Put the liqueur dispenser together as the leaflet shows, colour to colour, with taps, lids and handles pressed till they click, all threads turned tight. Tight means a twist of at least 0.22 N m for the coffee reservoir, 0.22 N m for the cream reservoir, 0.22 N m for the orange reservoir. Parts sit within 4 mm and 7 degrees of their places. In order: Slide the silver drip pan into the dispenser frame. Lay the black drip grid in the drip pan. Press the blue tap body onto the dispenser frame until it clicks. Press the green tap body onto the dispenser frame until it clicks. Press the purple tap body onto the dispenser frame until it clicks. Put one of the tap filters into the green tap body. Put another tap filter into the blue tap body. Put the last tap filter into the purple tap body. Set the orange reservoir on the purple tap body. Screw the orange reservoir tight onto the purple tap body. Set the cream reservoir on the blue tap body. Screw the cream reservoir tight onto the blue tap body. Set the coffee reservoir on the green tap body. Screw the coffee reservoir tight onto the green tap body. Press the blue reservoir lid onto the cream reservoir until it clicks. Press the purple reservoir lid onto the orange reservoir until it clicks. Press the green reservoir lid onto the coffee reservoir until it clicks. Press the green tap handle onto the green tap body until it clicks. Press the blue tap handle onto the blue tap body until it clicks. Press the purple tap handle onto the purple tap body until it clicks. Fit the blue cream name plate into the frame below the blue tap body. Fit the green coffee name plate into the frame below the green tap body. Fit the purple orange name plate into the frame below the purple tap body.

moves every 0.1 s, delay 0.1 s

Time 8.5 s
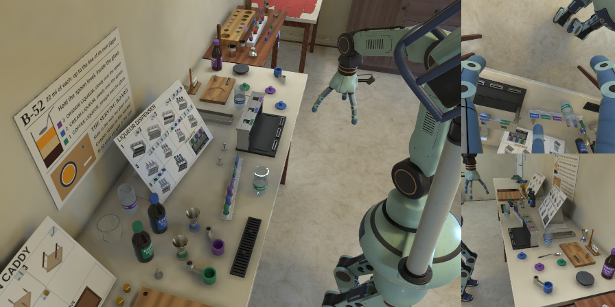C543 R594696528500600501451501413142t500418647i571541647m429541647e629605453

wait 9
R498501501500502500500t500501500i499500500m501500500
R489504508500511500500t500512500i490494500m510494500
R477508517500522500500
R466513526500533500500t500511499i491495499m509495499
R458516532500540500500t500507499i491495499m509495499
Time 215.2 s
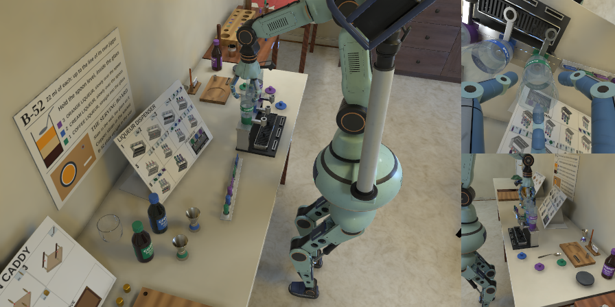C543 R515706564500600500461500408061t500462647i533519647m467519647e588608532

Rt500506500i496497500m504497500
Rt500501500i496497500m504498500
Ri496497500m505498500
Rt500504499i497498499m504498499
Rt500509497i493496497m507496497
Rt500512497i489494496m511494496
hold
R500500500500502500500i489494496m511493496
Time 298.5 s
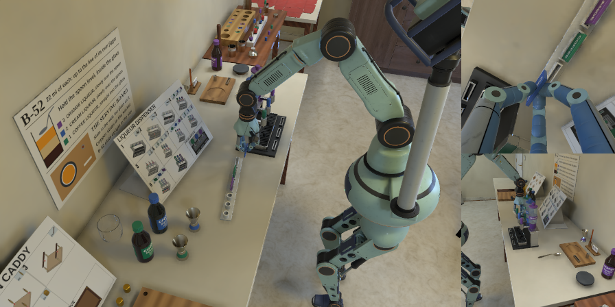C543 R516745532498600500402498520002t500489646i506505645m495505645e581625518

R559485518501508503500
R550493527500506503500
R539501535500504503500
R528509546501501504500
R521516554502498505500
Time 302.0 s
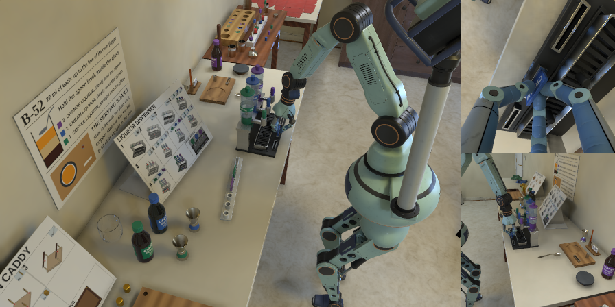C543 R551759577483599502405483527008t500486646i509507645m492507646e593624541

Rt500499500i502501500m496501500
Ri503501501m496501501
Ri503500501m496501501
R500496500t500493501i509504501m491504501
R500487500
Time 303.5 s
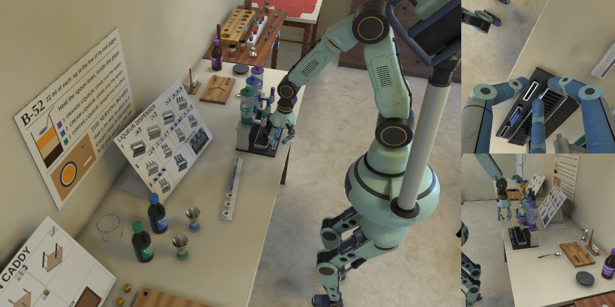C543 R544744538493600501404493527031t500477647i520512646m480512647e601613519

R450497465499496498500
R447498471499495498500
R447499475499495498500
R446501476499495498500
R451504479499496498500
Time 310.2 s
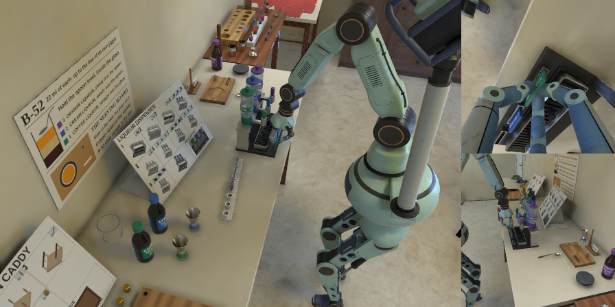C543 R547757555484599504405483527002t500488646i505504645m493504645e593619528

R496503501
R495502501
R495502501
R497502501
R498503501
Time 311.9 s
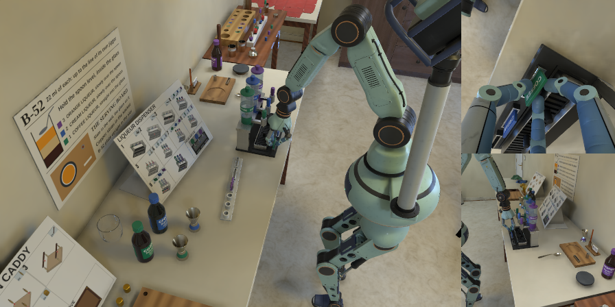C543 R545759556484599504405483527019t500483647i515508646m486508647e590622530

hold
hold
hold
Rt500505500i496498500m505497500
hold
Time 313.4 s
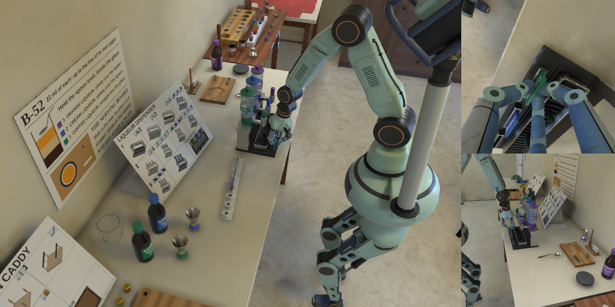C543 R545759556485599504405484527004t500487647i506504646m493504646e591621530

Rt500509496i491494494m510494494
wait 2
Rt500504498i495497497m505497497
Rt500500501i499500500m501500500
Rt500498500i502501500m498501500
Rt500496500i504502500m496502500
Rt500495499i507503500m494503500
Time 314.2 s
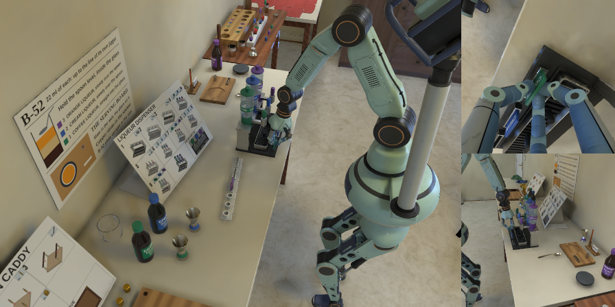C543 R545759556485599504405484527005t500486647i507505647m493505646e590621530

Rt500495499i507503500m494503500
Rt500499500
Rt500501500
hold
hold
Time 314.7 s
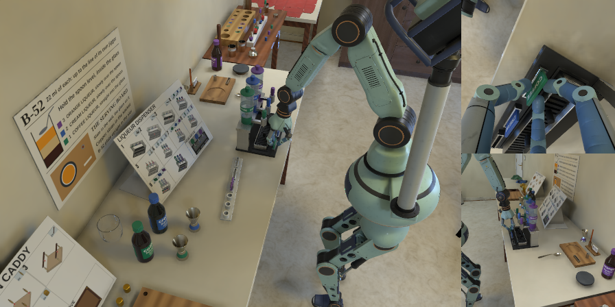C543 R545759556485599504405484527018t500482646i514508646m486508646e590621530

R500490500t500494500i506503500m493503500
R500481498500501499500
R503476488499502498500
R505476476499502496500
R500479464499502496500
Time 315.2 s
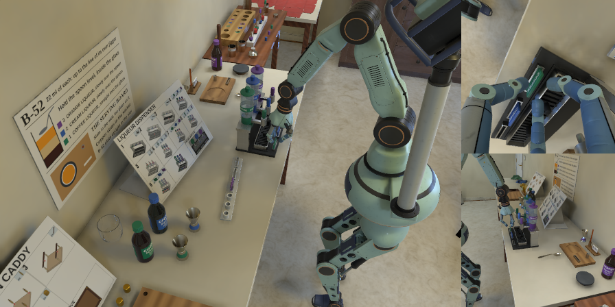C543 R546751552487599504405486529030t500477646i520511646m480511646e595618526

R492484457498502496500
R480488453498500496500
R468491453499497496500
R459494454499496497500
R454496456499495498500
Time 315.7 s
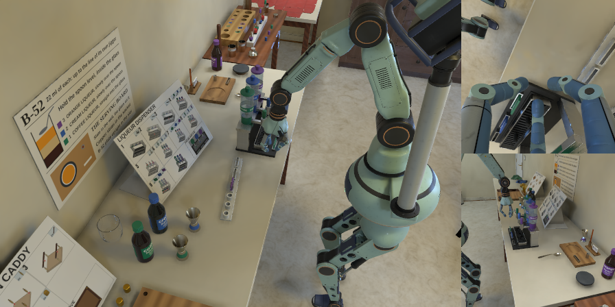C543 R536743528494600503404493528031t500476646i520511646m479511646e597615516

R453497459499494498500
R451498460499494498500
R451501462499495499500
R453504465499495499500
R462507472498496498500
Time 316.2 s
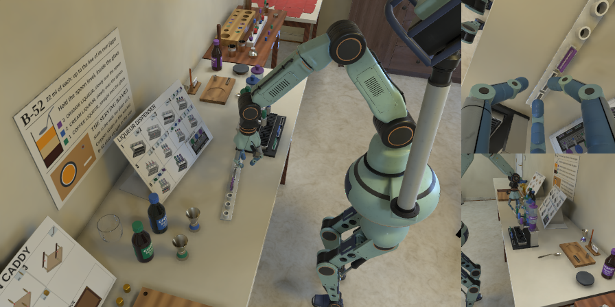C543 R510742507498600502402498519031t500476646i520511646m479511646e581624508

R472508479498497498500
R484506489
hold
hold
hold
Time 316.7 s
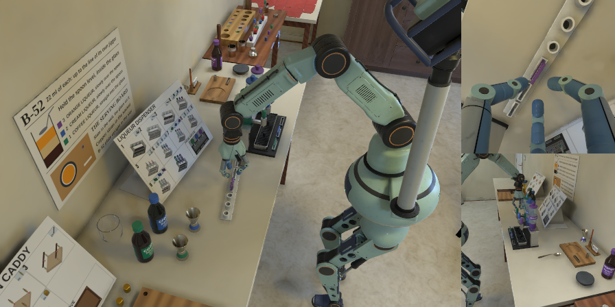C543 R500745499500600500401500516031t500476646i520511646m479511646e571633504

R499511500
R498523500
R499529501
R500528501
R500523500
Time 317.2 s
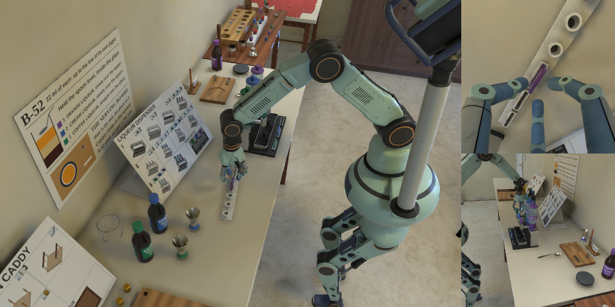C543 R499755500500600500401500516031t500476646i520511646m479511646e567637504

R501517500
R500509500
hold
hold
hold
Rt500505500i496498500m503499500
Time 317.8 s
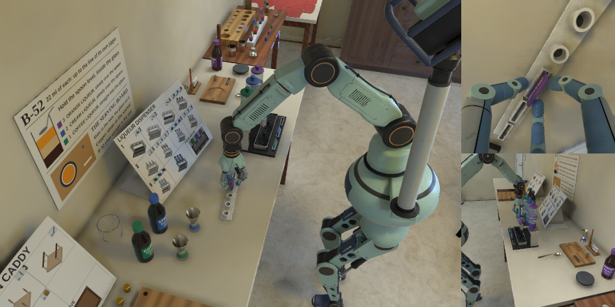C543 R499761500500600500401500516031t500476646i520511646m479511646e564640504

hold
hold
Rt500505500i496498500m503498500
Rt500505500i496498500m503498500
Ri496498500m503498500
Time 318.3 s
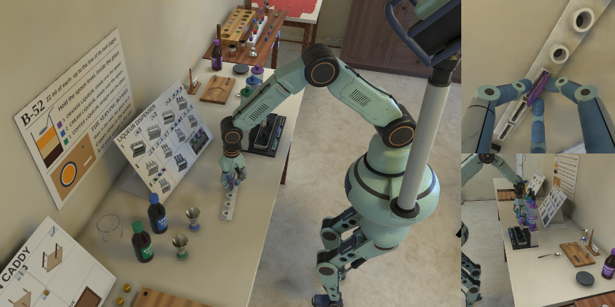C543 R499761500500600500401500516021t500483646i516509646m483510646e564640504

Rt500505500i496498500m503498500
Rt500505500i496498500m503498500
Ri496498500m503498500
Rt500499500i496497500m504498500
Rt500499500i500499500m504498500
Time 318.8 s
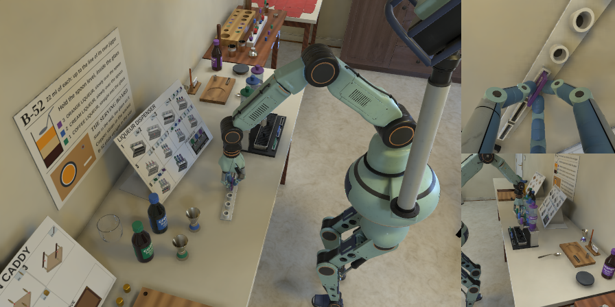C543 R499761500500600500401500516011t500489647i511507647m486508646e564640504

Rm504497500
Rm504497500
Rm504497500
Ri501500500m505497500
Rt500503498i497498498m503498498
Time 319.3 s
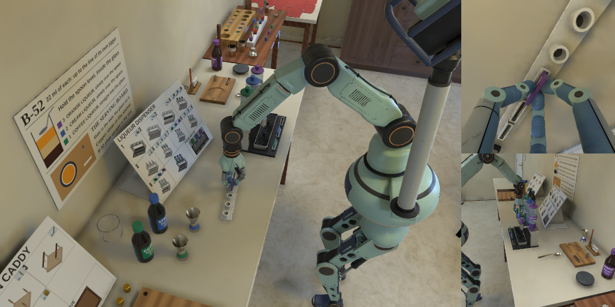C543 R499761500500600500401500516008t500487647i511506647m491505647e564640504

Rt500508496i491495495m507495495
Rt500512494i486492492m512492491
Rt500513494i487492492m512491491
Ri490492494
Rt500512494m511491492
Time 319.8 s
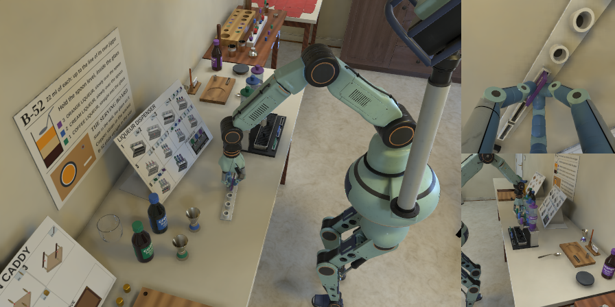C543 R499761500500600500401500516002t500489646i506505645m494505646e564640504

Ri491492494
Rm511490492
R500495500
R500485500
R506477504
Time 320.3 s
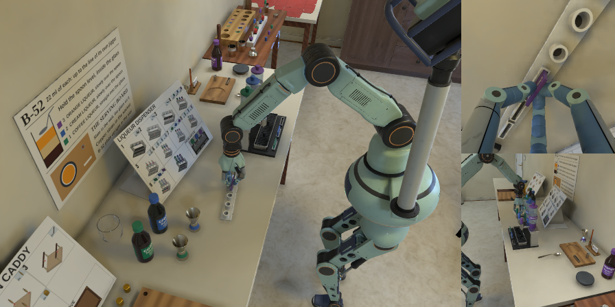C543 R499759500500600500401500516002t500489646i506505645m494505646e565640504

R515473512500502501500
R526473522501504501500i492491494m510489492
R538476531501505502500
R545481537500506502500
R547485539500506502500
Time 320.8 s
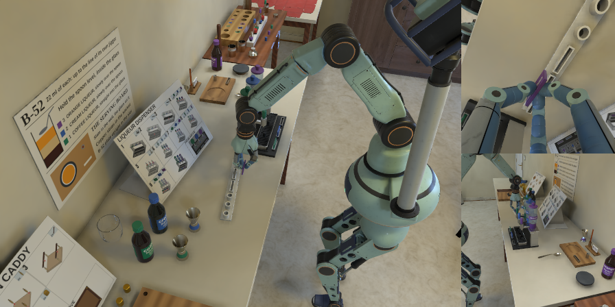C543 R513746510497600500402497521002t500489646i506505645m494504646e577627508

R547488541501506501500
R546489543501506501500
R543490545501505501500
R541490548501504501500
R535492552500503501500
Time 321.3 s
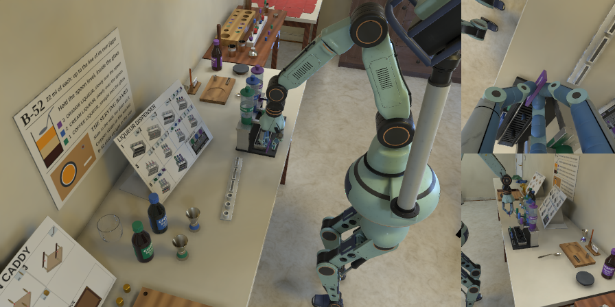C543 R537739533493600501405493531002t500489646i506505645m494504645e597614516

R527495557501501502500i493491494m509488492
R521499561501499502500
R519503562501497501500
R517507561502497501500
R516511560502497502500
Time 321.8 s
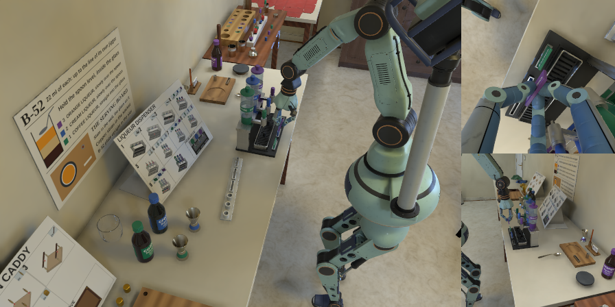C543 R551738564490599502405490531002t500488646i506504645m494504645e605613524

R516518559502498502500i494491495
R514524556502499503500
R510527547
R505527535501500501500
R500521522501500501500
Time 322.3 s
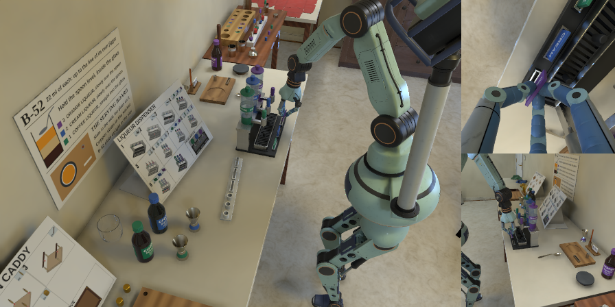C543 R559749592486599503405485528002t500488646i507504645m494504645e601620542

R499510509
Rt499513493i495491496m508488493
hold
hold
R500502500499499501500
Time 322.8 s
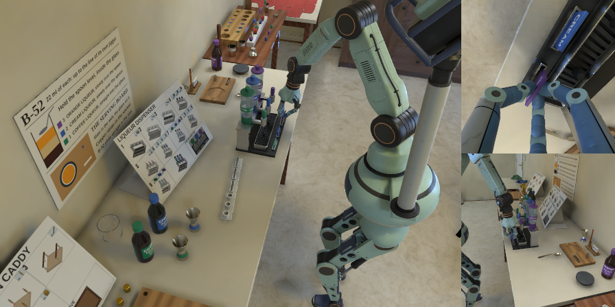C543 R559753596485599504405484528002t500488646i507504645m494504646e598624547

R501504500499498501500
R501506500499498501500
R500507500
R500507500
R500506500
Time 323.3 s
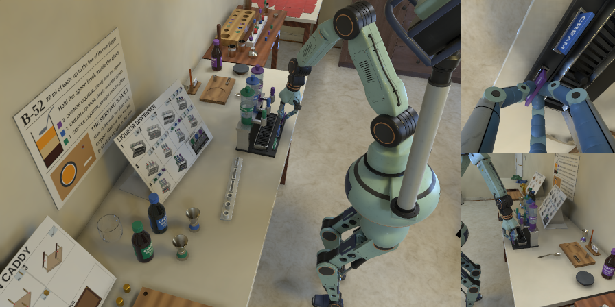C543 R559756596483599502405483526002t500488646i507504645m494504646e598626549

R498504500t499514493i496491496
R496503501
R495502502
R495502502
R496503501
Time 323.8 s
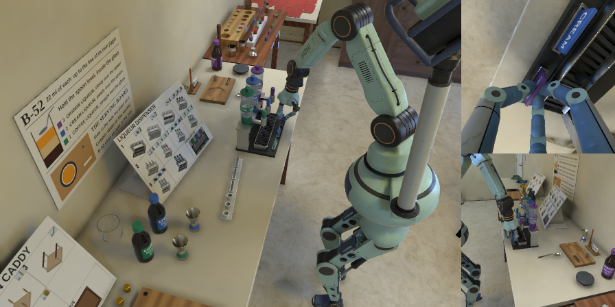C543 R558758597483599502405484526002t500488647i507504645m494503646e596627550

R498504500
hold
hold
R499500501
hold
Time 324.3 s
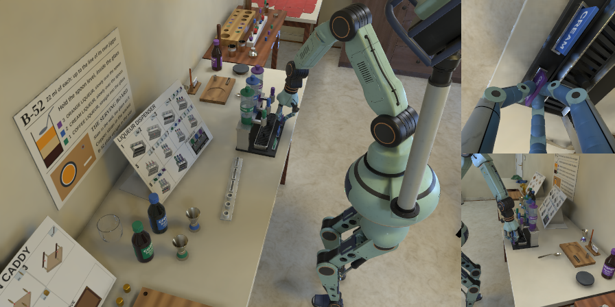C543 R557759596484599502405484526002t500488647i507504646m494504646e596628551

Rt499511495i496494497m506493495
Rt500504498i499497499m502497498
Rt500499500i501500500m499500500
Rt500497500i503501500m497501500
R499500500t500495500i505502500m495502500
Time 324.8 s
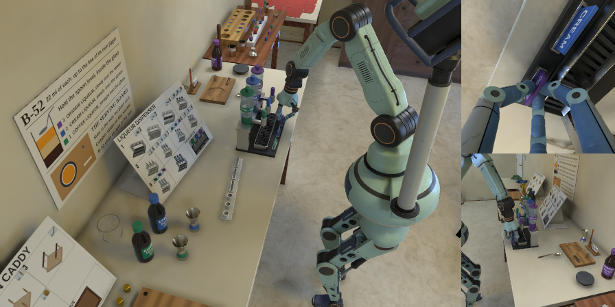C543 R557759597483599502405484526005t500486647i508505646m493504646e596628551

Rt500495499i507503500m492504500
hold
Rt500500499i503502501m496502501
Rt500502501
Rt500502501
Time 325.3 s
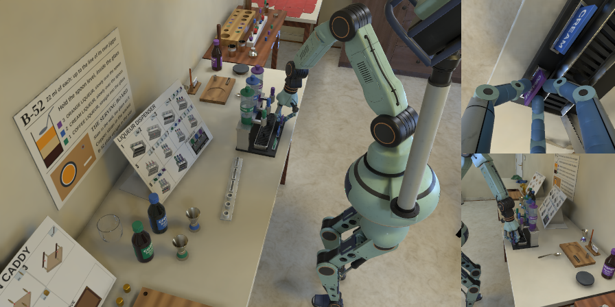C543 R557759597483599502405483526019t500482646i514508646m485508646e595628551

hold
hold
hold
hold
R500490500t500490500i509505500m492505500
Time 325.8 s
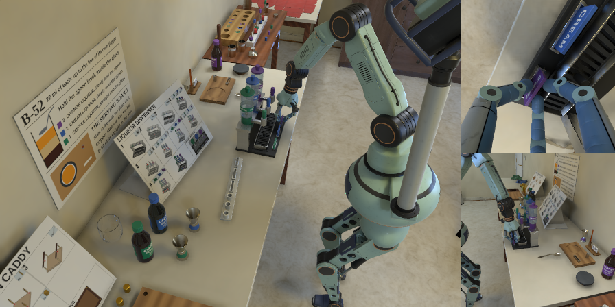C543 R557759597483599502405483526018t500483647i514508647m485508647e595628551

R501480499500500499500t500478500i519511500m481511500
R507474491500500498500t500468500i528517500m472517500
R513471482499500496500t500473500i525514500m475514500
R520469469499500495500t500484499
R526469459499500494500m493504499
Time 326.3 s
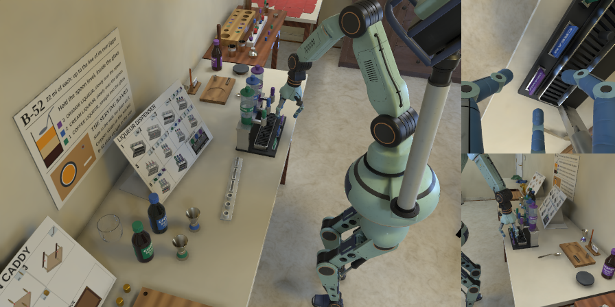C543 R561747591487599502404487526080t500451647i541524647m459523647e600621543

R528472453499500494500
R528476453499500494500i501501500
R524484459499500493500
R518491469499500494500
R510496483499500496500
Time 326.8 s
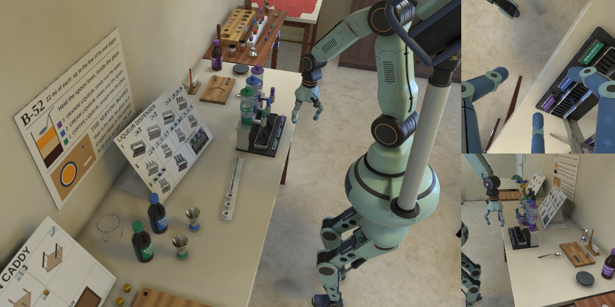C543 R575735568498600501404497526089t500448647i545526647m455526647e614609523

R503499495
hold
hold
hold
hold
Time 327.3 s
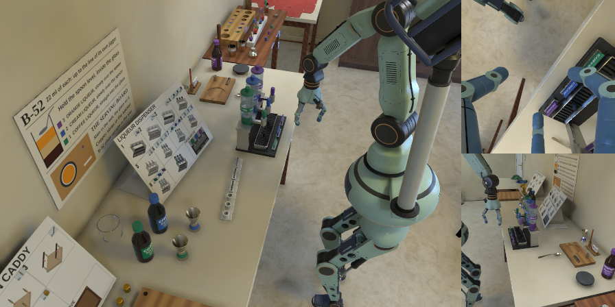C543 R577734565500600501404500526089t500448647i545526647m455526646e616608520

hold
hold
hold
hold
hold
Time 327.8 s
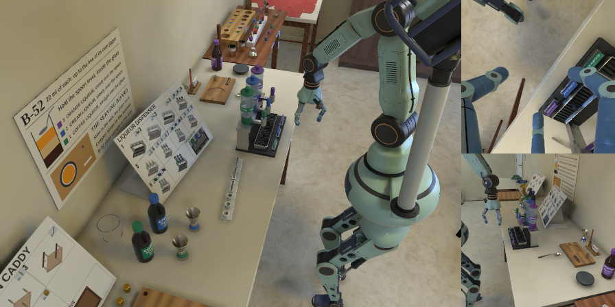C543 R577734565500600500404500526089t500448647i545526647m455526646e616608520

done
